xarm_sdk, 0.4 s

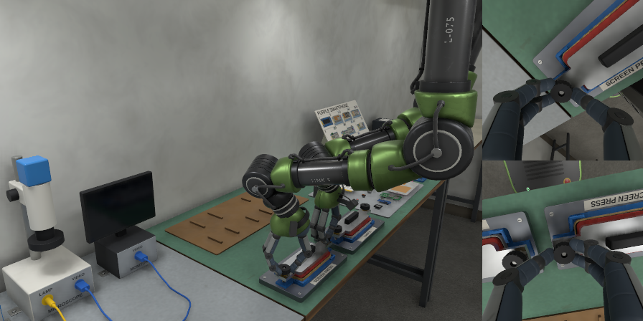R 336 49 61, 0 4 -100, 6 100 4, 19, tips 0 -18 145, 12 17 146, -12 18 146. L 331 246 61, 5 6 -100, -70 -71 -8, 19, tips 0 19 144, 12 -19 146, -12 -16 146. Base. Camera -114 898 569, 63 -71 -30, -75 -66 -1
right.set_servo_cartesian([335.5, 48.6, 60.8, 177.6, 0.0, 176.3])
right.set_gripper_position(126)
right.move_thumb(0.0, -17.9, 144.6)
right.move_index(11.5, 17.4, 146.0)
right.move_middle(-11.5, 18.3, 145.7)
left.set_servo_cartesian([330.8, 246.0, 60.9, -175.6, 0.2, -44.4])
left.set_gripper_position(127)
left.move_thumb(0.0, 18.6, 144.4)
left.move_index(11.5, -18.5, 146.2)
left.move_middle(-11.5, -16.2, 146.1)
base.move(0.0, 0.0, 0.0)

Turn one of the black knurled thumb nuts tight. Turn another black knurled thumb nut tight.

right.set_servo_cartesian([334.9, 50.0, 61.1, 177.9, 0.0, 120.1])
right.set_gripper_position(23)
right.move_thumb(0.0, 5.1, 133.6)
right.move_index(11.5, 0.4, 139.0)
right.move_middle(-11.5, 1.3, 138.7)
left.set_servo_cartesian([331.4, 246.9, 61.2, -175.6, 0.2, -100.6])
left.set_gripper_position(26)
left.move_thumb(0.0, -3.8, 134.4)
left.move_index(11.5, -0.5, 139.2)
left.move_middle(-11.5, 0.7, 139.0)
base.move(0.0, -0.1, 0.0)
